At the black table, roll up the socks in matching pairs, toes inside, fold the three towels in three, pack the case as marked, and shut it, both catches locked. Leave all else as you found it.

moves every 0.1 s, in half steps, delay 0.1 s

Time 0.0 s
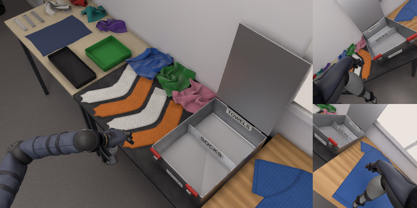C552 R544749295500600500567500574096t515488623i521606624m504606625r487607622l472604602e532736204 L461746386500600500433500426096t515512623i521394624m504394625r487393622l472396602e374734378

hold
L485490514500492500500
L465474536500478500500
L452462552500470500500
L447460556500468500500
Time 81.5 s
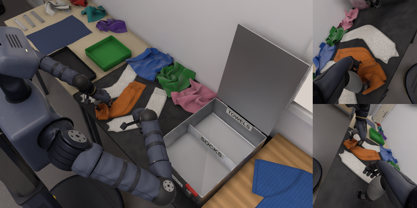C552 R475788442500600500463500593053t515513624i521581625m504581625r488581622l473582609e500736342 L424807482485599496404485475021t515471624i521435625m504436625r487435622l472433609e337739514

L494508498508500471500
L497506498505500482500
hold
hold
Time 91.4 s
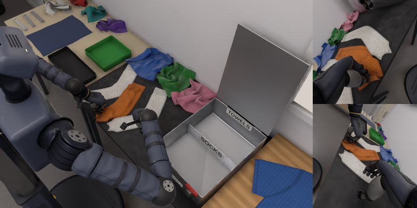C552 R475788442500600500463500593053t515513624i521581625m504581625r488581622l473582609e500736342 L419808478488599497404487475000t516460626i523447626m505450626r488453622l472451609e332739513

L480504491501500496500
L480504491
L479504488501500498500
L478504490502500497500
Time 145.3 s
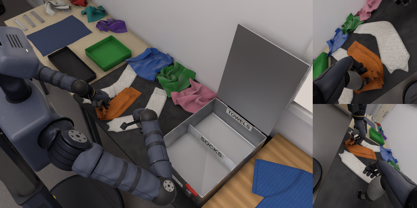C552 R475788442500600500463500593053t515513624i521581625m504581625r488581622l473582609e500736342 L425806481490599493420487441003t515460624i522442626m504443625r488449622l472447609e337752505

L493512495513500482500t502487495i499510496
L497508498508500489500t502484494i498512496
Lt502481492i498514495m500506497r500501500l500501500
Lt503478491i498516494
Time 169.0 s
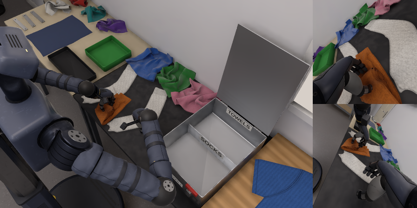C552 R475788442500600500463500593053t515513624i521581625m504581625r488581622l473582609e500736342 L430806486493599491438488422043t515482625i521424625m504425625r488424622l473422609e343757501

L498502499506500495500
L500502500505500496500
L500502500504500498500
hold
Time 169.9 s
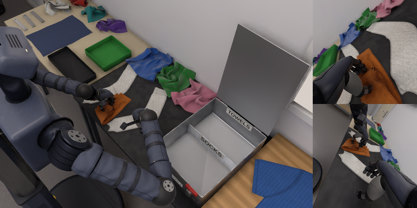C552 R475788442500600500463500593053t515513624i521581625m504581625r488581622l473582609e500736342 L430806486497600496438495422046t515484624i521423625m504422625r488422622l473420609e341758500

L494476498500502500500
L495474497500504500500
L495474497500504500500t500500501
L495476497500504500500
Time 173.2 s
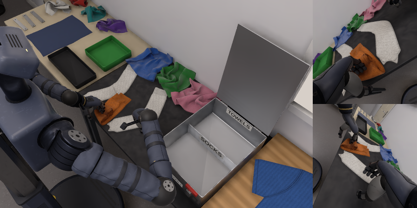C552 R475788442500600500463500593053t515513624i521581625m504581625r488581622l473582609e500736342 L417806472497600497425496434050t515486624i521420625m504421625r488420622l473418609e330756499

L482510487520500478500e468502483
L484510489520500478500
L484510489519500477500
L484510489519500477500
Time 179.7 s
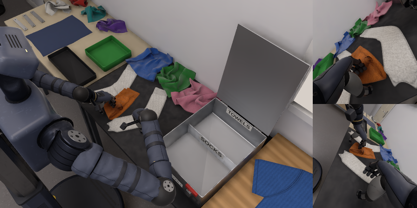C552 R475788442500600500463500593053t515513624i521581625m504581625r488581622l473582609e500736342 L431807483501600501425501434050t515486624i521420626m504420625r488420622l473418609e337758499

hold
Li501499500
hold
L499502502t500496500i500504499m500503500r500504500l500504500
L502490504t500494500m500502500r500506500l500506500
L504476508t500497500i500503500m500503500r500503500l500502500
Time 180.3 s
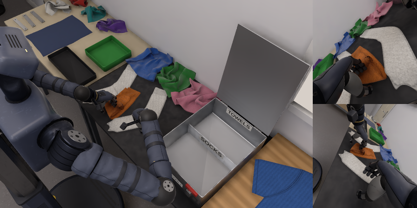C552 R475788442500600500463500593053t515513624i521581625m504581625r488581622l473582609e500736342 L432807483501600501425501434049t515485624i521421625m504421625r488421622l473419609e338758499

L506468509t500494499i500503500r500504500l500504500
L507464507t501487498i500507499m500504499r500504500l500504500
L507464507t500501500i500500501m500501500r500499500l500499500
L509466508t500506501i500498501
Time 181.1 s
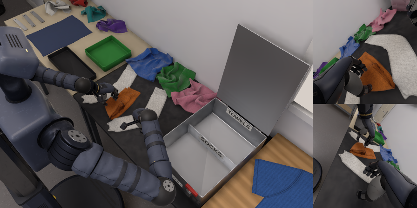C552 R475788442500600500463500593053t515513624i521581625m504581625r488581622l473582609e500736342 L436796488503600503425504434041t515481624i521425626m504425625r488424622l472422609e342756502

L522500520511500488500
L522500520511500488500
L514502512506500492500
hold
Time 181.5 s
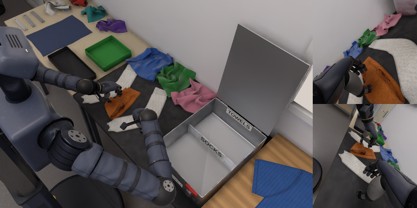C552 R475788442500600500463500593053t515513624i521581625m504581625r488581622l473582609e500736342 L441796493512599511426516435042t515482624i521425626m504425625r488424622l472422609e342756502

hold
hold
L499512504492494509500
L501526508482490519500
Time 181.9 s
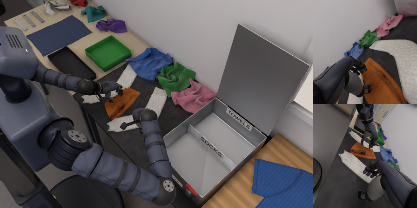C552 R475788442500600500463500593053t515513624i521581625m504581625r488581622l473582609e500736342 L442797493513599511427517434042t515482624i521425626m504425625r488424622l472422609e342756502

L506532509477488523500
L506532509478488521500
L504532508478488521500
L501528508481488521500
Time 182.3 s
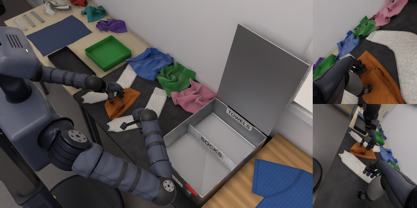C552 R475788442500600500463500593053t515513624i521581625m504581625r488581622l473582609e500736342 L442804495496600495432494427042t515482624i521425626m504425625r488424622l472422609e348757502

L502518504488492514500
hold
L500500500
L499498502500500500500
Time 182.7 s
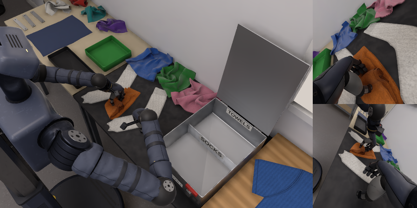C552 R475788442500600500463500593053t515513624i521581625m504581625r488581622l473582609e500736342 L442807495489599487436483425042t515482624i521425626m504425625r488424622l472422609e352758501

hold
L500500500
Lt500495500i500506500m500504500r500504500l500503500
Lt500494500i500507500m500505500r500505500l500504500
Li500507500m500505500r500505500l500504500
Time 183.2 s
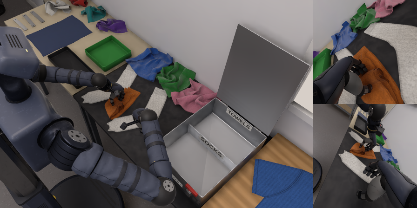C552 R475788442500600500463500593053t515513624i521581625m504581625r488581622l473582609e500736342 L442807495489599487436483425040t515481624i521427626m504426625r488425622l472423609e352758501

Lt500495500i500507500m500505500r500505500l500504500
Lt500496500i500507500m500505500r500505500l500505500
Lt500496500i500507499m500505500r500505500l500505500
Lt500495500i500507499m500505500r500505500l500505500
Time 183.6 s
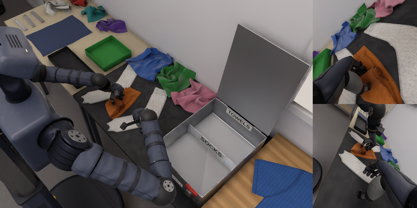C552 R475788442500600500463500593053t515513624i521581625m504581625r488581622l473582609e500736342 L442807495489599487436483425025t515475625i521436626m504433625r488432622l472429609e352758501

Lt500495500i500506500m500505500r500505500l500505500
Lt500494500i500505500m500505500r500505500l500505500
Lt500494500i500506500m500505500r500505500l500506500
Lt500493500i500506500m500505500r500505500l500506500
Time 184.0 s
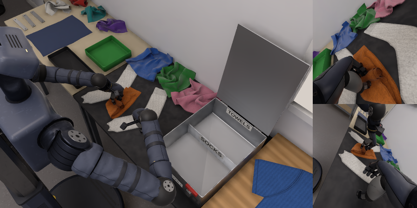C552 R475788442500600500463500593053t515513624i521581625m504581625r488581622l473582609e500736342 L442807495489599487436483425015t515471625i521443626m504439625r488439622l472435609e352758501

Lt500492499i500507499m500506500r500506500l500506500
Lt500491499i500508498m500506500r500506500l500506500
Lt500495499m500506500r500506500l501506500
Li499504499m500507499r500506500l501506500
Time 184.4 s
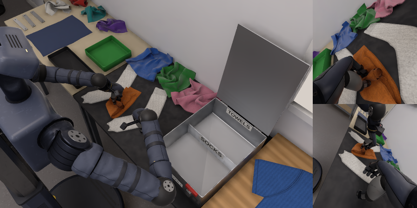C552 R475788442500600500463500593053t515513624i521581625m504581625r488581622l473582609e500736342 L442807495489599487436483425008t515469626i522447626m504445626r488446622l472443610e352758501

Li499503499m500507499r500506499l500506500
Lt501481495i499509497m500504498
Lt502469489i498515494m501506496
Lt504460483i498520491m501509494
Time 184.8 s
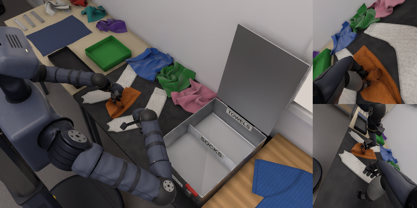C552 R475788442500600500463500593053t515513624i521581625m504581625r488581622l473582609e500736342 L442807495489599487436483425006t515470626i521449626m504449627r488453621l472450610e352758501

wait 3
L500500500
hold
hold
L500500500
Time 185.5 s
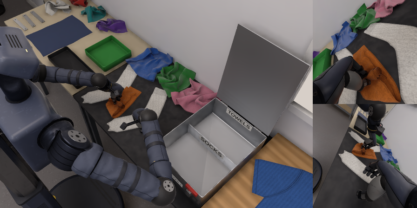C552 R475788442500600500463500593053t515513624i521581625m504581625r488581622l473582609e500736342 L442806495489599487436483425003t515467626i520449626m503449626r488453621l472451610e352758501

hold
hold
L500500500
hold
hold
hold
L500500500
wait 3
L497492498496504502500
L493486495493506507500
L492482494492506509500
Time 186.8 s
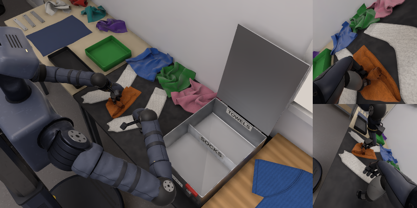C552 R475788442500600500463500593053t515513624i521581625m504581625r488581622l473582609e500736342 L442806495488598486436482426003t515467626i520449626m503449626r488453621l472451610e352758502

L493484493490508508500
L491490492486510512500e511486512
L490498490482510519500
L488502489481510523500
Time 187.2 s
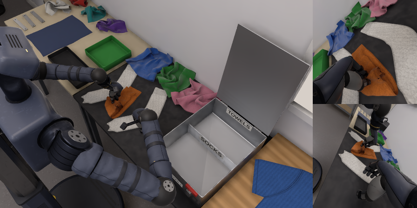C552 R475788442500600500463500593053t515513624i521581625m504581625r488581622l473582609e500736342 L440802493480596480433471431003t516467626i520449626m503450625r488453621l472451610e354755504

L491502489480512522500
L489504488480512522500
L488504489481512523500
L489504488481512523500
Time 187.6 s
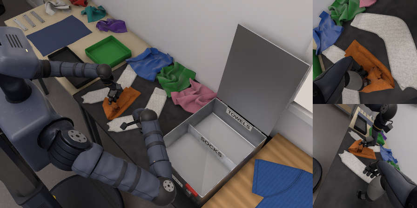C552 R475788442500600500463500593053t515513624i521581625m504581625r488581622l473582609e500736342 L437803490463587468434451443002t516467626i520449626m503450625r488453621l472451610e358754505

L489504488482510519500t503463483
L493502493489506512500
hold
L500500500499502502500
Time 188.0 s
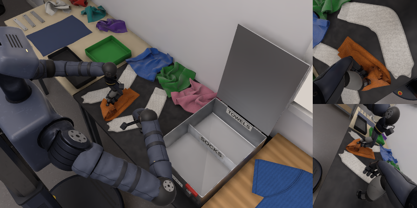C552 R475788442500600500463500593053t515513624i521581625m504581625r488581622l473582609e500736342 L434803488449577462438436454002t516467626i520449626m503450625r488453621l472451610e363754505

hold
L500500500500500500500
hold
L500504500494500508500
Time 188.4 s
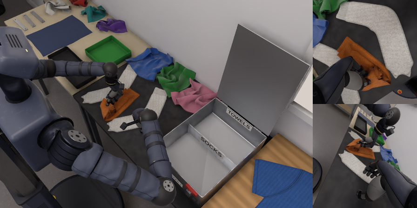C552 R475788442500600500463500593053t515513624i521581625m504581625r488581622l473582609e500736342 L434803487448577462438436454002t516467626i520449626m503450625r488453621l472451610e364754505

L500506500489500516500
L503506500486500520500
L503508500487500518500
L504508501490500515500
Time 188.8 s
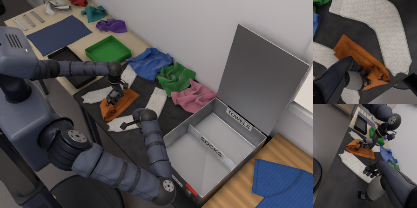C552 R475788442500600500463500593053t515513624i521581625m504581625r488581622l473582609e500736342 L434804487441567456446426460002t516467626i520449626m503450625r488453621l472451610e368754504

L505506506492500511500
L507504507493500510500
L507504507493500510500
L507504507493500510500
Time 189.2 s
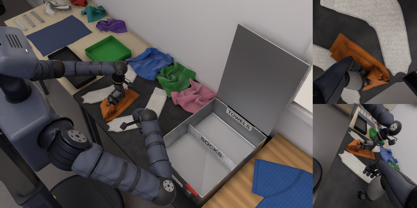C552 R475788442500600500463500593053t515513624i521581625m504581625r488581622l473582609e500736342 L435805488435559452453419465002t516467626i520449626m503450625r488453621l472451610e374753503

L505506506493500510500
L503504502
L502500501499500502500
hold
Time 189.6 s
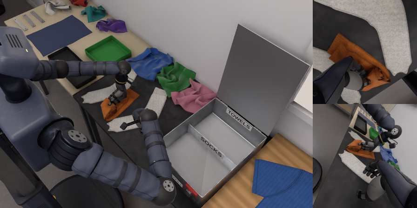C552 R475788442500600500463500593053t515513624i521581625m504581625r488581622l473582609e500736342 L436806489432553450457415468002t516467626i520449626m503450625r488453621l472451610e378752502

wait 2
L498500499499500502500m502508496r500499500
L498498496t502474490i500509497m501501498r499493501l499495501
L500494497507500490500t500495497i501493500m500489500r499484502l498485501
L501492498516500477500t499510499i500481500m499477502r500480501l499478500
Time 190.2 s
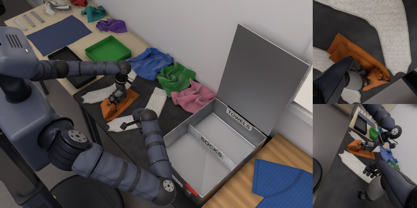C552 R475788442500600500463500593053t515513624i521581625m504581625r488581622l473582609e500736342 L436805489432553449458415468002t516466626i521449626m504449625r488451621l472450610e379752501

L499492502521500470500t499515499i499482499m500482499r501481500l501481499
L499494502522500469500t499516500i500484498m500489499r501489499l502490499
L500494500523500467500t500506500i500494499m501495499r500495499l502495499
L501496498522500469500i500499500
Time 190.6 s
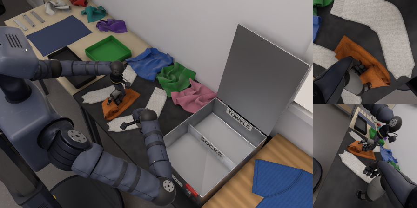C552 R475788442500600500463500593053t515513624i521581625m504581625r488581622l473582609e500736342 L436805489444571458443430457034t515478624i521429625m504429625r488428622l472427610e369753504

L502498501522500469500m500500501e453500508
L502500501523500470500t500499500m500501500
L500500500523500470500
L500502500521500470500m500501500
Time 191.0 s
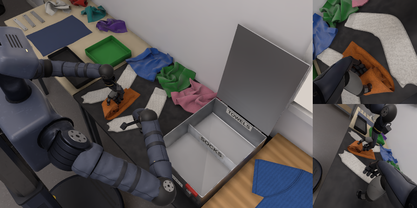C552 R475788442500600500463500593053t515513624i521581625m504581625r488581622l473582609e500736342 L438805490462588472429453447037t515479624i521427625m504427626r487427622l473425609e358754505

L500502500518500474500
L500502500515500479500
L500502500510500485500
L498502499506500492500
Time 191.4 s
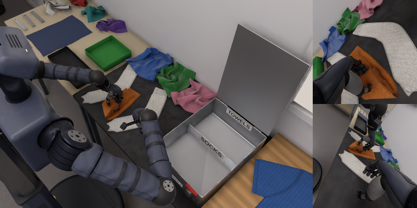C552 R475788442500600500463500593053t515513624i521581625m504581625r488581622l473582609e500736342 L438805491480597485422476442036t515479624i521427625m504428625r487427622l473425609e350755504

L498502499503500495500
L498502499503500495500
hold
hold
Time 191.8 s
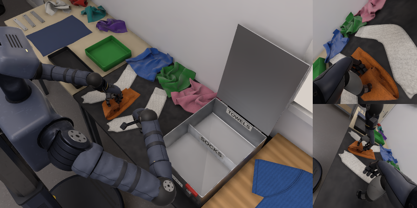C552 R475788442500600500463500593053t515513624i521581625m504581625r488581622l473582609e500736342 L438806491485598489421482442036t515479624i521427625m504428625r487427622l473425609e348756503

hold
L489480492510496490500
L477460481516492480500
L468452476520492475500
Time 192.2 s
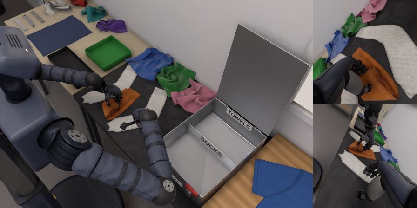C552 R475788442500600500463500593053t515513624i521581625m504581625r488581622l473582609e500736342 L438804490489599492421486440036t515479624i521427625m504428625r487427622l473425609e346756503

L470452477520492475500
L472452478520492475500
L471456475519494477500e465500490
L466474472514494483500e468502487
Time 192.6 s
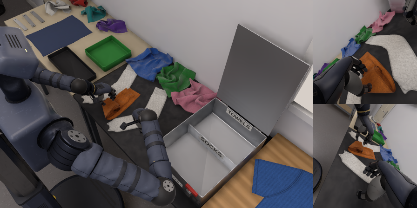C552 R475788442500600500463500593053t515513624i521581625m504581625r488581622l473582609e500736342 L432794486507600506424510435036t515479624i521427625m504428625r487427622l473425609e336756501

L462490464511494488500e469508478
L459500461508494491500e468512473
L459502461508496491500e468510473
L459502461508496491500e468510473
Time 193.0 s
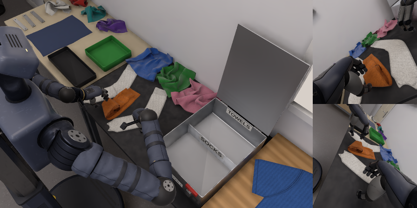C552 R475788442500600500463500593053t515513624i521581625m504581625r488581622l473582609e500736342 L425790479517597516429523434036t515479624i521427625m504428625r487427622l473425609e329757497

L462502464508496491500e472510473
L476500476e483506483
Le495502494
hold
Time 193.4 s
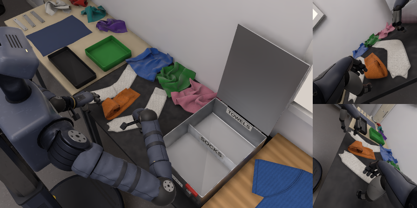C552 R475788442500600500463500593053t515513624i521581625m504581625r488581622l473582609e500736342 L418790472522595522432531433036t515479624i521427625m504428625r487427622l473425609e324759492

hold
hold
hold
Lt515495501i501489501m500495501r500499500
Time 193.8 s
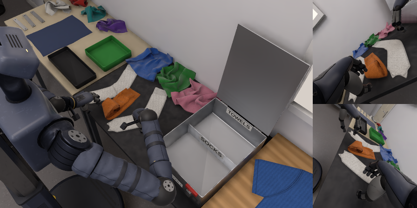C552 R475788442500600500463500593053t515513624i521581625m504581625r488581622l473582609e500736342 L418790472522595522432531433036t515479624i521427625m504428625r487427622l473425609e324759492

Lt540474493i502467496m499473503r499488501l498496500
Lt550453477i504448486m500449497r498470500l495484497
Lt534440461i505446474m500439484r496442486l491469490
Lt499440456i503468480m501455480r496445477l490463481
